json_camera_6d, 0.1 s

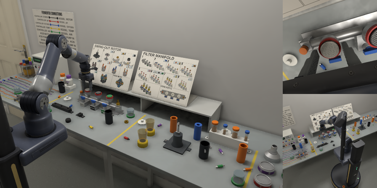R -401 -43 1804, 1 90 43, 84 22 -49, 53. Base. Camera 853, -1 -90 -43
{"arm": {"position": [-0.401, -0.043, 1.804], "rotation": [0.541, -0.368, 0.756, 0.841, 0.223, -0.494], "gripper": 0.053}, "base": [0.000, 0.000, 0.000]}

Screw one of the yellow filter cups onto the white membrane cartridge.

{"arm": {"position": [-0.402, -0.049, 1.801], "rotation": [0.541, -0.369, 0.756, 0.841, 0.224, -0.493], "gripper": 0.053}, "base": [0.000, 0.000, 0.000]}
